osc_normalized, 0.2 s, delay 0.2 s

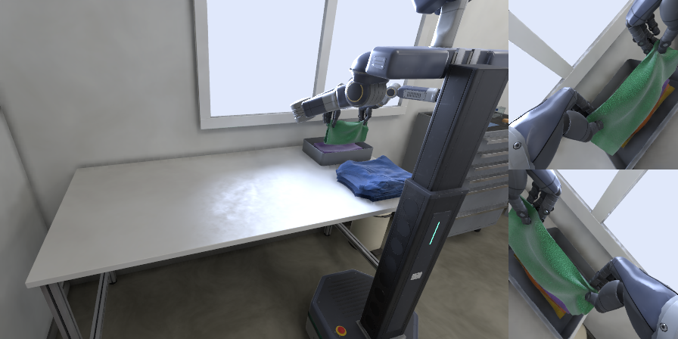R 593 -218 1019, 4 2 -100, 93 36 4, 3, tips 15 34 124, 21 53 126, 2 52 127, -13 48 122, -28 49 109. L 585 -17 1021, 4 -1 -100, -96 29 -4, 3, tips 20 -36 124, 21 -55 127, 3 -51 127, -12 -48 122, -28 -49 110. Base. Camera -723 842 1491, 85 -27 -46, -28 -96 4

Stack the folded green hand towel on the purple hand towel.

[0.017, -0.006, -0.107, -0.019, 0.025, 0.003, 1.00, 0.000, 0.000, 0.000, 0.000, 0.000, 0.000, 0.000, 0.000, 0.000, 0.000, 0.000, 0.000, 0.000, 0.000, 0.000, 0.020, -0.008, -0.105, 0.004, 0.016, -0.002, 0.99, 0.000, 0.000, 0.000, 0.000, 0.000, 0.000, 0.000, 0.000, 0.000, 0.000, 0.000, 0.000, 0.000, 0.000, 0.000, 0.000, 0.000, 0.000]
